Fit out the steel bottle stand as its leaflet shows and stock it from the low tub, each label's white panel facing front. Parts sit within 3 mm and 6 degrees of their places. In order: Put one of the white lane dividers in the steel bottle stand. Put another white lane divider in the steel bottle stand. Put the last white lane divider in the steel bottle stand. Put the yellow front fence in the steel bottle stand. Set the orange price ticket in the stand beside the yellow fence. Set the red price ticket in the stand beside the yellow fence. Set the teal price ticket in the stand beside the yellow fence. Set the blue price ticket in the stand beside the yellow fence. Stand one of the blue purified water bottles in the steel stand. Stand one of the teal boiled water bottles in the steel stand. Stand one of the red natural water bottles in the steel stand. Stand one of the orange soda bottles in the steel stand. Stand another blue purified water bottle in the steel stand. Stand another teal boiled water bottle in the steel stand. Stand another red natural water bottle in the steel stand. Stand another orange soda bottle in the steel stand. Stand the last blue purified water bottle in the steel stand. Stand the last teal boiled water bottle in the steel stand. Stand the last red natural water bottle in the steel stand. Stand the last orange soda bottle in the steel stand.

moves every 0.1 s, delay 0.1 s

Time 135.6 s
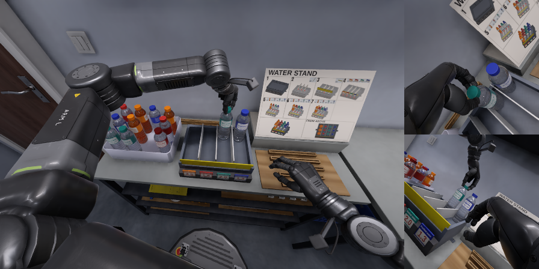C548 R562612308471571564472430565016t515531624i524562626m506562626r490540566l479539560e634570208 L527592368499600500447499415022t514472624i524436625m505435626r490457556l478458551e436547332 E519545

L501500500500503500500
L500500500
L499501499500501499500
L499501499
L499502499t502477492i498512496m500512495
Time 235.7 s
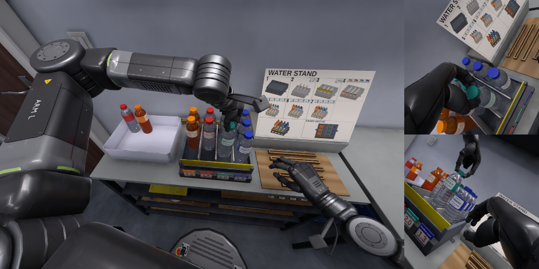C548 R562612309471571564472429565016t515531624i524562626m506562626r490540566l479539560e635570209 L524587336499600500440499420022t516472624i523436626m506435625r490457556l478458551e431536329 E519545

L499513501
L499508500
L499503499
hold
hold
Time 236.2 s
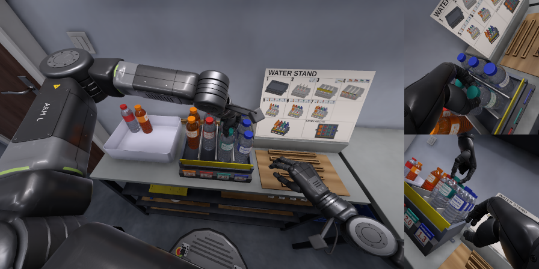C548 R562612309471571564472429565016t515531624i524562626m506562626r490540566l479539560e635570209 L524592337500600500440500420022t516472624i523436626m506435625r490457556l478458551e431539330 E519545

hold
Lt503469488
L498498499
L497497499
L497497499
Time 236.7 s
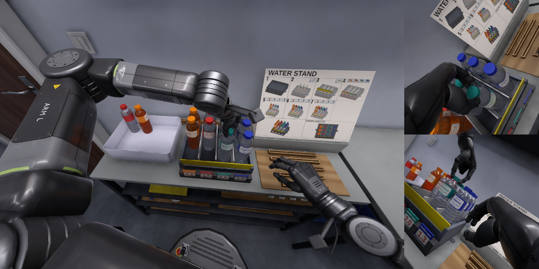C548 R562612309471571564472429565016t515531624i524562626m506562626r490540566l479539560e635570209 L524592337500600500440500420022t515472624i523436626m506435625r490457556l478458551e430539330 E519545

hold
hold
L499499499500501500500
L500500499500503500500
L500501499500504500500
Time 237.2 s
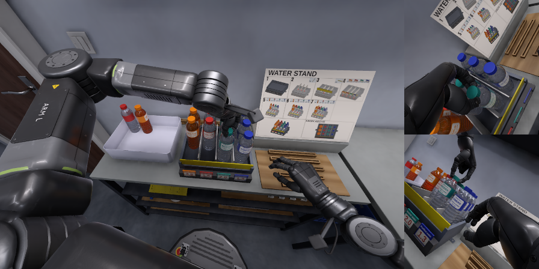C548 R562612309471571564472429565016t515531624i524562626m506562626r490540566l479539560e635570209 L524592336499600500438499422022t515472624i523436626m506435625r490457556l478458551e430539330 E519545

L501501499500503500500
L500501499
L499501499
L499502499
L499503499t502476492i498514496m500510496
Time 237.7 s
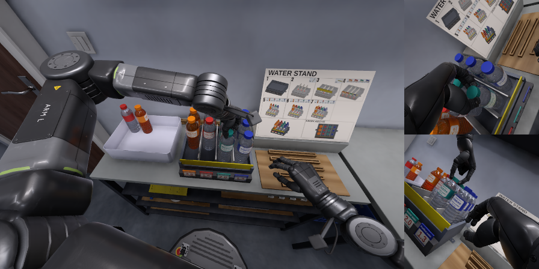C548 R562612309471571564472429565016t515531624i524562626m506562626r490540566l479539560e635570209 L524594336499600500436499423022t515472624i523436626m506435625r490457556l478458551e430540330 E519545

L498501499t500492498i499505499m500504499
L497500498t500501500i500499500m500499500
Lt500501500i500499500m500499500
Lt500501500i500498500m500498500
L499500499t500502500i500498500m500498500
Lt500504500i500494500m500495500r500501501l500501501
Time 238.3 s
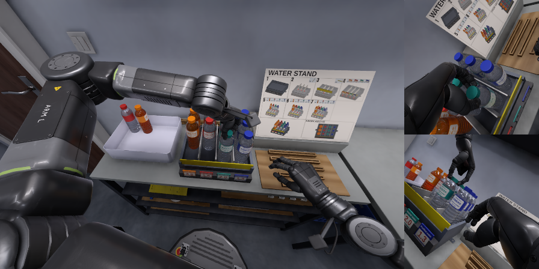C548 R562612309471571564472429565016t515531624i524562626m506562626r490540566l479539560e635570209 L524594336499600500436499423029t515475624i523433626m506431625r490457556l478458551e430540330 E519545

Lm500495500r500501502
Lt500502500i500497499m500495500r500500505l501502505
Lm500499500r500501504l501501503
Lt500499500m500502500r500501507l501501506
Ll500501504
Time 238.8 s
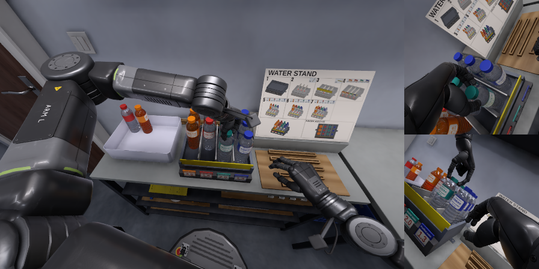C548 R562612309471571564472429565016t515531624i524562626m506562626r490540566l479539560e635570209 L524594336499600500436499423035t515478624i523429625m506427625r490459561l479460555e430540330 E519545

Lr500501505l500501504
Lr500500502
Lr500500501
hold
L499493500
L498482500e497488497
L488476505500498499500e488485493
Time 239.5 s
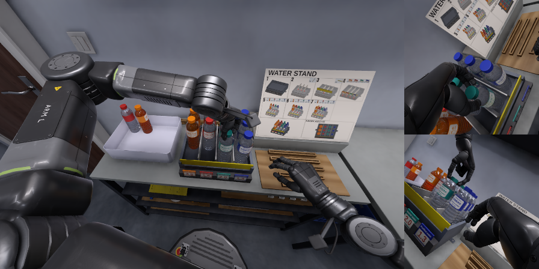C548 R562612309471571564472429565016t515531624i524562626m506562626r490540566l479539560e635570209 L524591336499600500436499423033t515477624i523429625m506429625r490460566l478461559e429539330 E519545

L473479512500492499500
L458488519500487500500
L450494523500485500500
L447498525500483500500t500501500
L448499525500483500500
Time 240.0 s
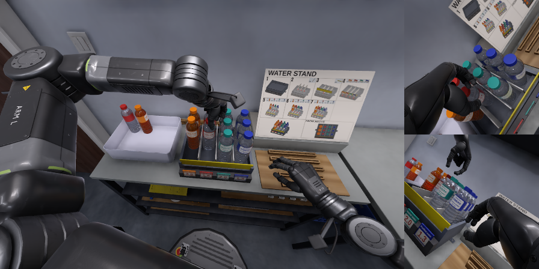C548 R562612309471571565472429565016t515531624i524562626m506562626r490540566l479539560e635570209 L507585344500600500451500413033t515477624i523429625m506429625r490460566l478461559e413538324 E519545

L448500524500483501500e465505481
L448500524500483501500e468504480
L448500525500483501500m500499500e470506480
L448501525500483500500e473508480
L448503525500483500500
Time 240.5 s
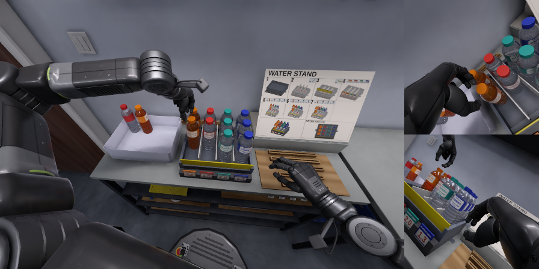C548 R562612309471571565472429565016t515531624i524562626m506562626r490540566l479539560e635571209 L481586357500600500479500402035t515478624i523429625m506429625r490460566l478461559e397541314 E519545

L449504525501483500500
L449507524500483501500i500499500
L449508524500483501500
L449508525500483501500
L449508524501483500500
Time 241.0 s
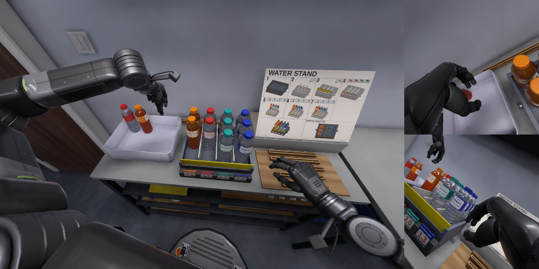C548 R562612309471571565472429565016t515531624i524562626m506562626r490540566l479539560e635570209 L455589369500600500509500400035t515478624i523428625m506428625r490460566l478461559e387547305 E519545

L449508525501483500500t500501500e491504488
L448509524500483500500
L450507525500483501500
L449508524500483501500
L451508524501483501500m500499500
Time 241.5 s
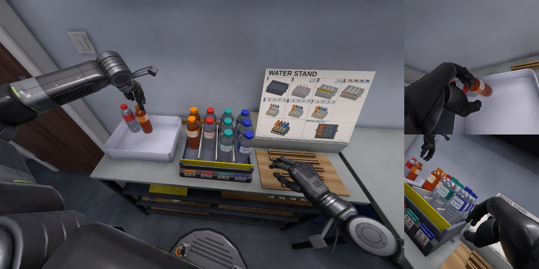C548 R562612309471571565472429565016t515531624i524562626m506562626r490540566l479539560e635570209 L429593382500600499538499407036t515479624i523428625m506428625r490460566l478461559e384549301 E519545

L454507522501484500500
L459507520500486500500
L464505517500488500500e502499504
L470504515501491501500e502497504
L476503512501495501500
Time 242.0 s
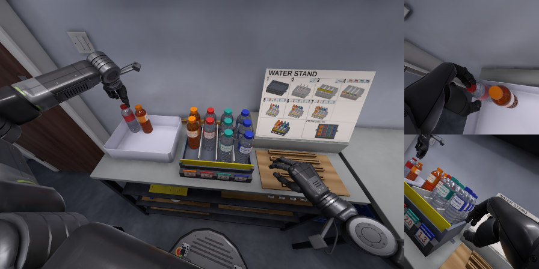C548 R562612309471571565472429565016t515531624i524562626m506562626r490540566l479539560e635570209 L407598392500600499559499420037t515479624i523428625m506427625r490460566l478461559e385550302 E519545

L484502508
hold
hold
hold
hold
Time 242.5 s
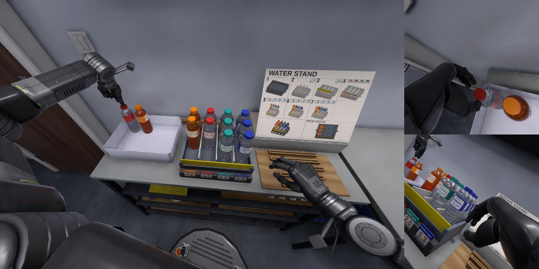C548 R562612309471571564472429565016t515531624i524562626m506562626r490540566l479539560e635570209 L402598395500600500561500421037t515479624i523428625m506427625r490460566l478461559e385550303 E519545

hold
L502499500
hold
hold
hold
L501502499500515500500
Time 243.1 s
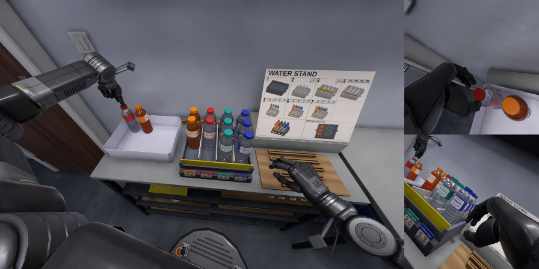C548 R562612309471571564472429565016t515531624i524562626m506562626r490540566l479539560e635570209 L402599396500600500560500420037t515479624i523428625m506427625r490460566l478461559e385550303 E519545

L501504499500531500500
L500505499500539500500
L500505499500540500500
L500506500500541500500
L500506500501539500500
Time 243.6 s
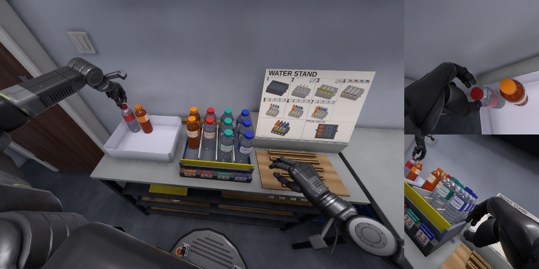C548 R563612309471571565471429565016t515531624i524562626m506562626r490540566l479539560e635570209 L402602395499600499504499400037t515479624i523428625m506427625r490460566l478461559e380553296 E519545

L501508500501527499500
L500510500501513499500t500497500i500502500m500503500
L500507500500504500500t500491500i500508500m500509500
Lt500488500i500511500m500512500
L501499499500500500500t500494500i500506500m500505500
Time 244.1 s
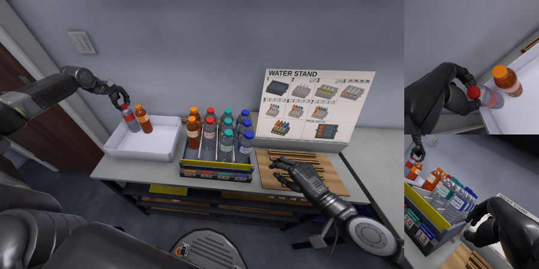C548 R563612309471571564472429565016t515531624i524562626m506562626r490540566l479539560e635570209 L402605396500600500479500402025t515474625i524435626m506434626r490460566l478461559e380554296 E519545

Lt501492497i500501499m500502498r500500499
Lt502480493i499505497m500507495r500500497l501499498
Lt504470488i498512495m499513493
Lt503473489r500500497l501499497
Lt503472489i498515496m499515494r500500497
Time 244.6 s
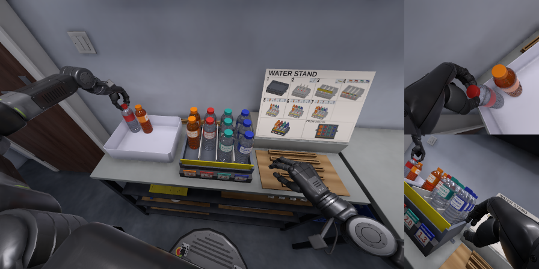C548 R563612309471571564472429565016t515531624i524562626m506562626r490540566l479539560e635570209 L402606395500600500479500402022t515470624i523433625m505433625r490460563l479460557e380554296 E519545

L501495500500499500500l500500498
L501490500500498500500t502473490r500500497l500500498
L501481500500496500500l500500498
L502473500500494500500r500499497l500499498
L502462499500491500500
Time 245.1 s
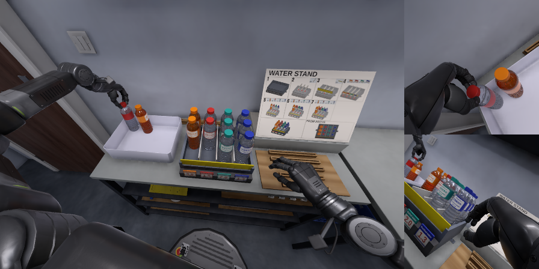C548 R563612309471571564471429565016t515531624i524562626m506562626r490540566l479539560e635570208 L402600395500600500484500401022t515471624i524434625m505434625r490459559l479460554e380553296 E519545

L502454499500489500500t502472489r500499498l500499498e502489502
Re500498501 L501447499500487501500e504486504
L502442500500485501500r499499498l500499498e507484507
L503443498500485500500e508485509
L505444497500485500500
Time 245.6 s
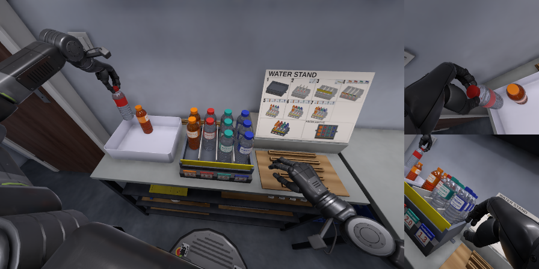C548 R563612309471571564471429565016t515531624i524562626m506562626r490540566l479539560e635570209 L403572395500600500510500400022t515471624i524434625m505434625r490458556l478458551e382547298 E519545

L510451492500484500500
L517460487500484501500
L524471480500485501500
L530480476499485500500
L537490470499485500500
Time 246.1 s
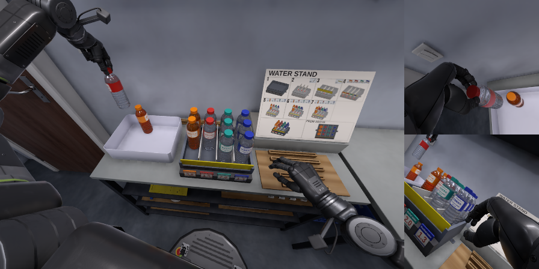C548 R563612309471571564471429565016t515531624i524562626m506562626r490540566l479539560e635570209 L413557387500600500537500407022t515471624i524434625m505434625r490458556l478458551e385541301 E519545

L542497466499485500500e504493503
L545501462500485501500e505492504
L546503462499484500500e509490508
L546504462499484500500e513489512
L546504462499485500500e517487515
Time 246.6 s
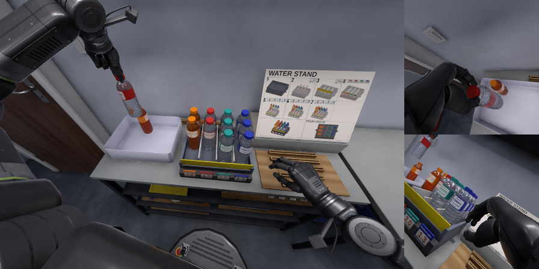C548 R562612309471571564472429565016t515531624i524562626m506562626r490540566l479539560e635570209 L434558368500600501561501421022t515471624i524434625m505434625r490458556l478458551e388537304 E519545

L547504462499485500500e521479515
L547504462498485500500e525465511
L546504462498485500500e529456507
L546503462499485500500e535454506
L547505465499484500500t501473489i498515495r500499500e543452505
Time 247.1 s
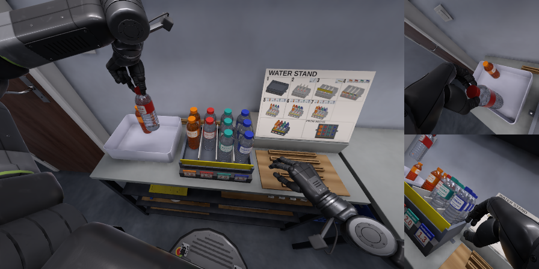C548 R562612309471571564472429565016t515531624i524562626m506562626r490540566l479539560e635570209 L455561351499600501578501437022t515471624i524434625m505434625r490458556l478458551e401521309 E519545

L549506469499484500500e551452503
L550507475498484499500e558453500
L552507480498484499500e563460499
L554508486499484499500e569466498
L554510490500485500500e568481502
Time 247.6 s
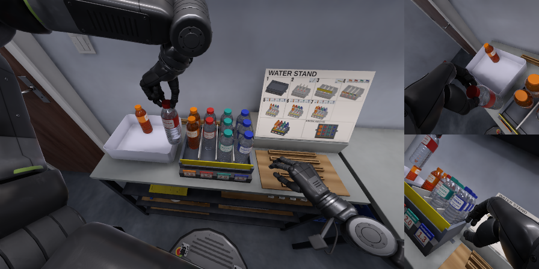C548 R562612309471571565472429565016t515531624i524562626m506562626r490540566l479539560e635570209 L483565339499600501593501464022t514471624i523434625m505434625r490457556l478458551e430500309 E519545

L552511494500486499500e562495507
L546514497499487499500e553506510
L538518499499490499500e544510510
L529522500499492499500e536512509
L520526500500494499500
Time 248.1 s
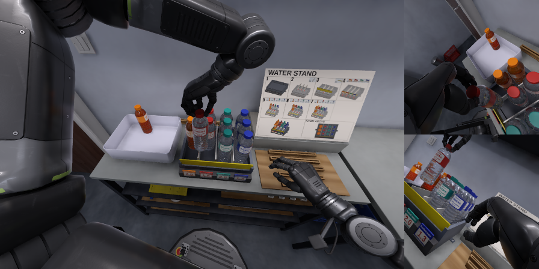C548 R562612309471571565472429565016t515531624i524562626m506562626r490540566l479539560e634570209 L502574338499600500598501481022t514471624i523434625m505434625r490457556l478458551e456501313 E519545

L512528500500496500500
L505528501
L501526501e505517512
L499521501
L498516501500500499500
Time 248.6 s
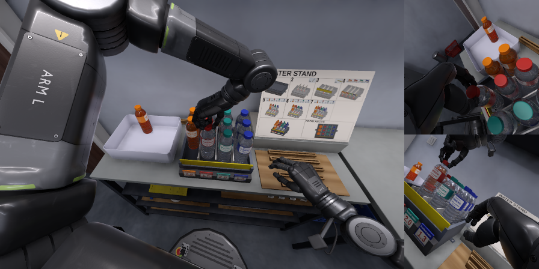C548 R562612309471571564472429565016t515531624i524562626m506562626r490540566l479539560e634570209 L506588338499600500599501484022t514471624i523434625m505434625r490457556l478458551e462509318 E519545

L499511500
L499506499
hold
hold
hold
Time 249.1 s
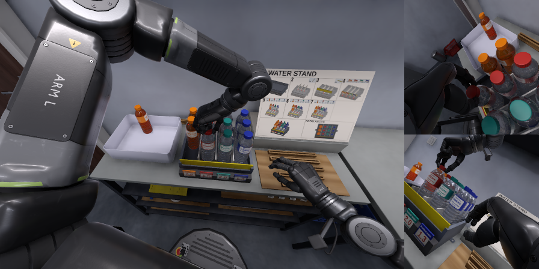C548 R562612309471571564472429565016t515531624i524562626m506562626r490540566l479539560e634570209 L506592338500600500599500484022t514471624i523434625m505434625r490457556l478458551e463511320 E519545

hold
L498498500
L497498500
hold
hold
L498498499
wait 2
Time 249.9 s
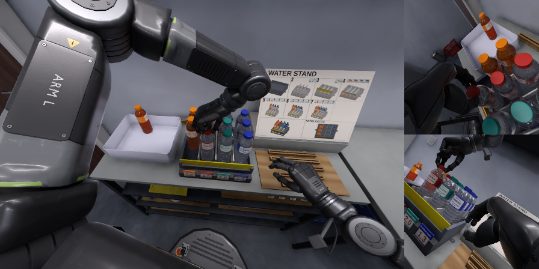C548 R562612309471571564472429565016t515531624i524562626m506562626r490540566l479539560e634570209 L505592338500600500599500484022t514471624i523434625m505434625r490457556l478458551e462511320 E519545

L499499501500502500500
L499501502500504500500
L500502502500505500500
L500501502500504500500
L499501501
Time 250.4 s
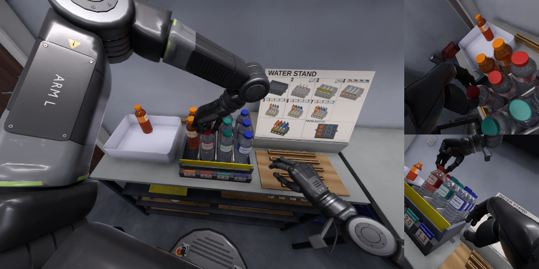C548 R562612309471571564472429565016t515531624i524562626m506562626r490540566l479539560e634570209 L505593339499600500598500479022t514471624i523434625m505434625r490457556l478458551e462512320 E519545

L499501500
L498502499
L499502499t502479493i498512496m501511496
L500501499t501493498i499504499m500504499
L501500499t500501500i500499500m500499500
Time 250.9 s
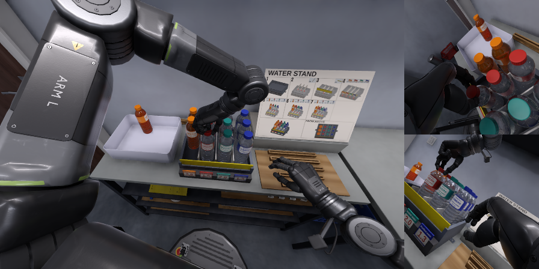C548 R562612309471571565472429565016t515531624i524562626m506562626r490540566l479539560e634570209 L506594339499600500598501478023t514472624i523434625m506433625r490457556l478458551e463512320 E519545

Lt500501500i500498500
Lt500501500i500498500m500498500
Lt500501500i500498500m500498500
Lt500503500i500497500m500497500
Lt500502500i500498500m500497500
Li501500500
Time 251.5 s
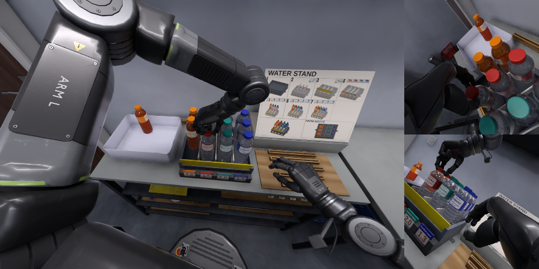C548 R562612309471571564472429565016t515531624i524562626m506562626r490540566l479539560e634570209 L506594339499600500598501478031t514475624i523430625m505428625r490457556l478458551e463512320 E519545

Lt501502500m500500499r500501502l500501502
Li500500501m501501500r500501504
Li500499500l501502505
Lr500501506l500501503
Ll501502504
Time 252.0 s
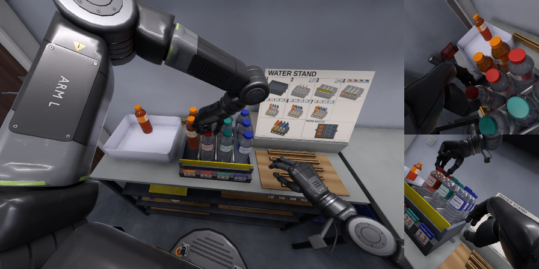C548 R562612309471571564472429565016t515531624i524562626m506562626r490540566l479539560e634570209 L506594339499600500598501478033t515477624i524430625m506429625r490459561l478460555e463512320 E519545

L499493500r500501504
L498482501r500500502l501501503
L489476506r500500502
L474479515
L460487523500501500500l500500501
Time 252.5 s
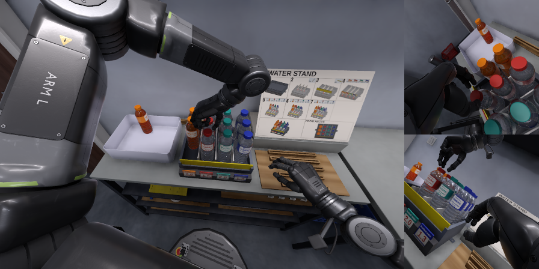C548 R562612309471571565472429565016t515531624i524562626m506562626r490540566l479539560e634570209 L499586344499600500598500478033t515477624i524429625m506429625r490459566l479461559e457509320 E519545

L452494529e460497500
L450500530i500499500m500499500e461500499
L450501530e462503499
L450503530t500501500e462506499
L451504530e464507499
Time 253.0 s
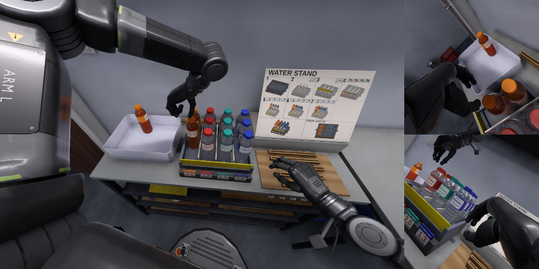C548 R562612309471571565472429565016t515531624i524562626m506562626r490540566l479539560e635570209 L475586359500600499597500477034t514477624i524429625m506428625r490459566l479461559e438510319 E519545

L450506530501501500500e462515501
L451508530e462521502
L451510530i500499500e463526502
L451510530e467526501
L451510529e468528500
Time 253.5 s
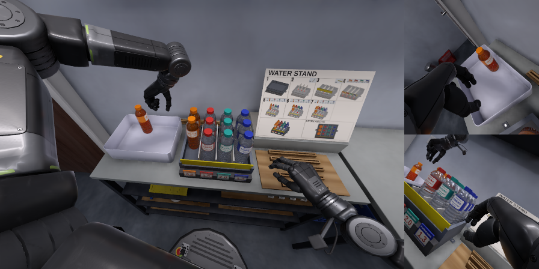C548 R562612309471571564472429565016t515531624i524562626m506562626r490540566l479539560e635570209 L451591374500600500597500476035t514478624i524428625m506428625r490459566l479461559e419520320 E519545

L452510529e473526499
L453510528t501501500m500499500e478522498
L456510527e482521498
L460508525e485520498
L465507522501501500500e489516499
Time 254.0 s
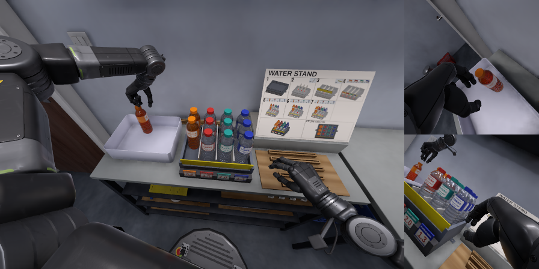C548 R562612309471571564472429565016t515531624i524562626m506562626r490540566l479539560e635570209 L431596387500600499597500477036t515479624i524428625m506427625r490459566l479461559e409532319 E519545

L471505518e491515499
L477504514e494514501
L484504509e498509502
Le500502501
L499499501
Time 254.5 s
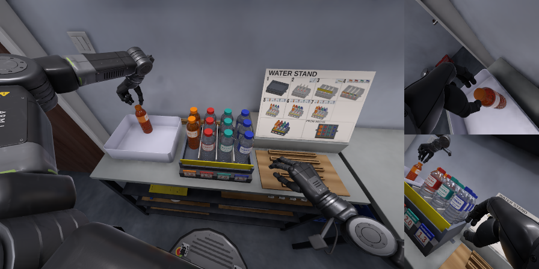C548 R562612309471571564472429565016t515531624i524562626m506562626r490540566l479539560e635570209 L420598393500600500597500476036t515479624i524428625m506427625r490459566l479461559e406537319 E519545

hold
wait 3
L501499499
L502499499
hold
hold
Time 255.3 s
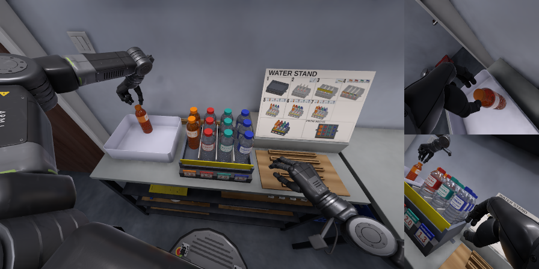C548 R562612309471571564472429565016t515531624i524562626m506562626r490540566l479539560e635570209 L421598394500600500597500476036t515479624i524428625m506427625r490459566l479461559e406537319 E519545

hold
L500507499
L501514500
L500517500
L500514500t500499500i500502500m500503500
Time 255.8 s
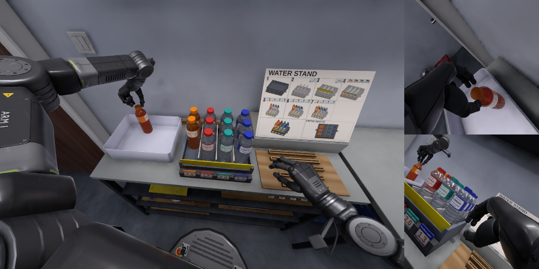C548 R562612309471571564472429565016t515531624i524562626m506562626r490540566l479539560e635570209 L421603394500600500597500476036t515479624i524428625m506427625r490459566l479461559e407539320 E519545

L500508499t500493500i500508500m500508500
Lt500489500i500511500m500512500
Lt500490500i500511500m500510500
Lt500503500i500502500m500499499
Lt501490497i499503498m500505497r500500499l500500499
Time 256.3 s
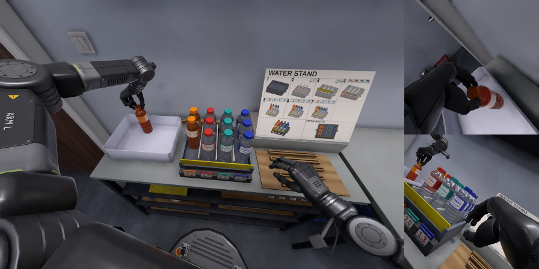C548 R562612309471571564472429565016t515531624i524562626m506562626r490540566l479539560e635570209 L421605394500600500597500476025t515475625i525436626m506434626r490459566l479461559e406540320 E519545

Lt502477493i498508497m499510495r500500497l501499498
Lt502476493i498509497m499512496l501499497
L501498499t501479494m500511496r500500497
L501495499500501500500i498510497m500512496r500500497l501500498
L500490499500503500500l500500498
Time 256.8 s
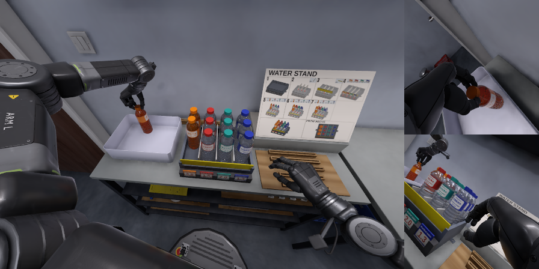C548 R562612308471571564472429565016t515531624i524562626m506562626r490540566l479539560e635570209 L421605393500600500597500475023t516473624i524436625m506434625r490459561l479460556e406540320 E519545

L500481500500507500500t501478493i498511497m499513495r500500497l500500498
L500473499500510500500t502475491i498512496m500514494l500500498
L500462499500514500500t502472490i498513496m500515494r500499497l500499498
L501455498500517500500t502471489i498514495m500516493l500499498e487485486
L502449497500520500500r500499498l500499498e485484483
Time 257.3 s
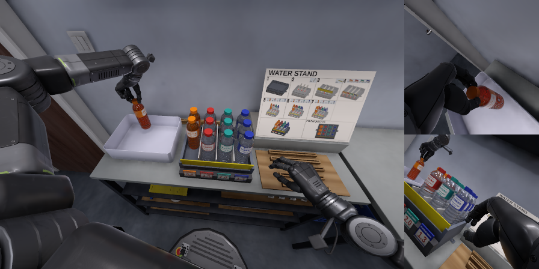C548 R562612308471571564472429565016t515531624i524562626m506562626r490540566l479539560e635570208 L421591394500600500590500457022t515472624i523436625m507434626r490459558l479460553e402535315 E519545

L505449494500523500500r500499498e485484482
L510454488500524500500
L516462482500524500500
L522472475500524500500
L526480469500524500500
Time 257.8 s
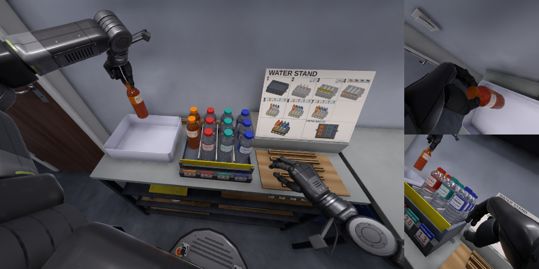C548 R562612309471571564472429565016t515531624i524562626m506562626r490540566l479539560e635570209 L428571385500600500562500422022t515472624i523436625m507434625r490458556l478459551e393531307 E519545

L532488462500524500500
L536493458500524500500e485505485
L539497456499524499500e488504487
L539498456499524499500e491502489
L540499455499525500500
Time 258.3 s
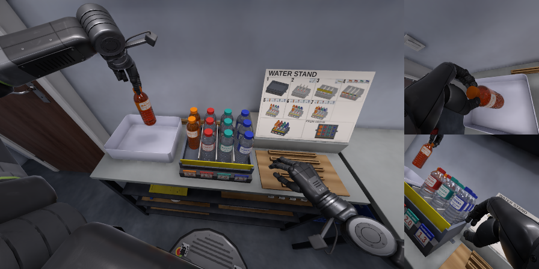C548 R562612309471571564472429565016t515531624i524562626m506562626r490540566l479539560e635570209 L446569364500600500524500403022t515472624i523436625m507434626r490458556l478459551e386534300 E519545

L540498456500525500500
L540499458499524499500
L541499460499524499500
L544499465499524499500e507491505
L546500472499524500500e512485509
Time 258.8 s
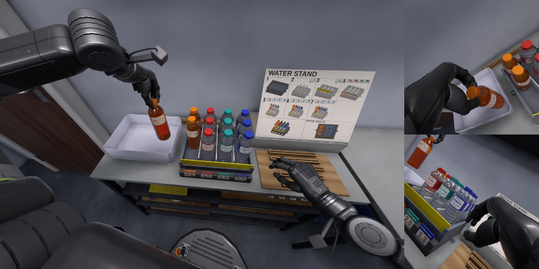C548 R562612309471571565472429565016t515531624i524562626m506562626r490540566l479539560e635570209 L467569345500600501482500402022t515472624i523436625m507434625r490458556l478459551e386533299 E519545

L546503479499522500500e516484513
L544507485499520499500e518487515
L538512493499517499500
L531517498499514499500
L522522502500509499500
